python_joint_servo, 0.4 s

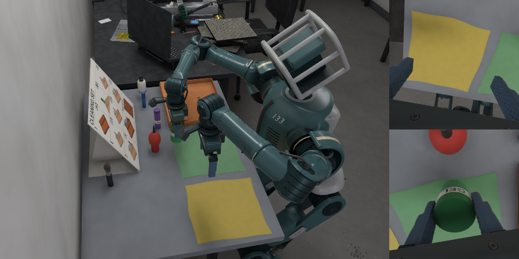R joints 105 38 -95 104 -78 92 -115, 438 -139 107, 0 -1 -100, 2 -100 1, 48. L joints 134 41 -104 105 -55 97 -118, 383 164 246, 0 0 -100, 0 -100 0, 110. Torso joints 265. Base. Camera 594 963 1107, -15 -73 -67, -98 19 2
right.servo_j([1.832, 0.663, -1.658, 1.823, -1.356, 1.597, -2.006])
right.gripper.move(0.048)
left.servo_j([2.335, 0.720, -1.814, 1.840, -0.955, 1.691, -2.054])
left.gripper.move(0.110)
torso.move(0.265)
base.move(0.000, 0.000, 0.000)

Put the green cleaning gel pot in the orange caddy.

right.servo_j([1.859, 0.960, -1.632, 1.961, -1.349, 1.683, -2.153])
right.gripper.move(0.044)
